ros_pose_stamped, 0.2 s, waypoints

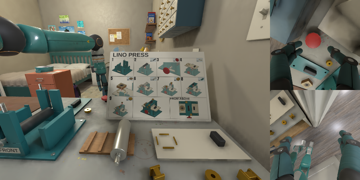R 367 -150 207, 33 6 -94, 20 -98 0, 126, tips 0 -75 146, 12 74 147, -12 74 147. L 459 597 71, 8 -4 -100, -28 -96 2, 70, tips 0 44 146, 12 -43 147, -12 -43 147. Base. Head 46 19. Camera 173 67 268, 66 68 -32, 72 -70 0
right_pose: {position: {x: 0.3669, y: -0.1500, z: 0.2074}, orientation: {x: -0.980, y: -0.099, z: -0.172, w: 0.015}}
right_gripper: {position: 0.1261}
right_thumb: {thumb_x: 0.0000, thumb_y: -0.0749, thumb_z: 0.1456}
right_index: {index_x: 0.0115, index_y: 0.0737, index_z: 0.1467}
right_middle: {middle_x: -0.0115, middle_y: 0.0737, middle_z: 0.1467}
left_pose: {position: {x: 0.4594, y: 0.5966, z: 0.0713}, orientation: {x: 0.989, y: -0.139, z: 0.042, w: 0.016}}
left_gripper: {position: 0.0695}
left_thumb: {thumb_x: 0.0000, thumb_y: 0.0439, thumb_z: 0.1457}
left_index: {index_x: 0.0115, index_y: -0.0428, index_z: 0.1468}
left_middle: {middle_x: -0.0115, middle_y: -0.0427, middle_z: 0.1465}
base: {forward: 0.0000, left: 0.0000, turn_left: 0.000}
head: {pan: 0.800, tilt: 0.326}

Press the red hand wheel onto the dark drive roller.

right_pose: {position: {x: 0.3669, y: -0.1499, z: 0.2076}, orientation: {x: -0.980, y: -0.099, z: -0.172, w: 0.016}}
right_index: {index_x: 0.0115, index_y: 0.0736, index_z: 0.1468}
right_middle: {middle_x: -0.0115, middle_y: 0.0736, middle_z: 0.1468}
left_pose: {position: {x: 0.4694, y: 0.5983, z: 0.0693}, orientation: {x: 0.990, y: -0.135, z: 0.047, w: 0.009}}
left_gripper: {position: 0.0700}
left_thumb: {thumb_x: 0.0000, thumb_y: 0.0444, thumb_z: 0.1451}
left_index: {index_x: 0.0115, index_y: -0.0431, index_z: 0.1468}
head: {pan: 0.798, tilt: 0.326}
